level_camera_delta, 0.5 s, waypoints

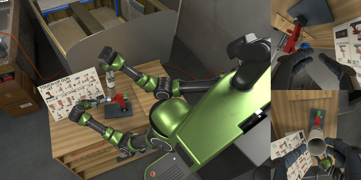R -167 779 706, 0 100 1, 39 1 -92, 39, tips 0 -28 145, 12 28 146, -12 28 147. L -282 992 669, 54 54 65, -84 25 49, 11, tips 0 15 146, 12 -13 146, -12 -13 147. Base. Camera 2066, -1 79 61, 100 1 0

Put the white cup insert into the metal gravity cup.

R500505500500500500486t500507499i500494499m500494499 L500500500500500500501t500500500i500499500m500500500 B500500500
